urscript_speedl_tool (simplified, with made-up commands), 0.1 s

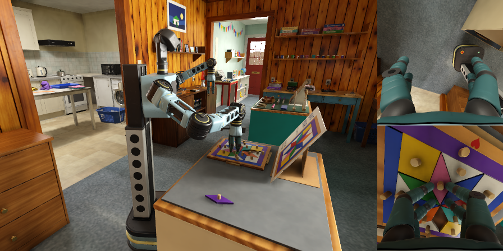R 250 465 1021, 0 100 -1, 7 1 100, 20, tips 19 -18 131, 19 18 131, -19 17 131, -19 -16 130. L 177 244 1636, 0 100 0, -6 0 -100, 112, tips 19 66 131, 19 -66 131, -19 -66 131, -19 66 131. Base. Camera 504, 0 31 95, 100 0 0

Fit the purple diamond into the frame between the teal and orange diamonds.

right: speedl(in_tool([0.000, 0.000, 0.000, 0.00, 0.00, 0.00]), a=5)
right: rq_move(208)
right: set_thumb([0.000, 0.000, 0.000])
right: set_index([0.000, 0.000, 0.000])
right: set_middle([0.000, 0.012, 0.002])
right: set_ring([0.000, 0.000, 0.000])
left: speedl(in_tool([0.000, 0.000, 0.000, 0.00, 0.00, 0.00]), a=5)
left: rq_move(0)
left: set_thumb([0.000, 0.000, 0.000])
left: set_index([0.000, 0.000, 0.000])
left: set_middle([0.000, 0.000, 0.000])
left: set_ring([0.000, 0.000, 0.000])
set_base([0.000, 0.000, 0.00])
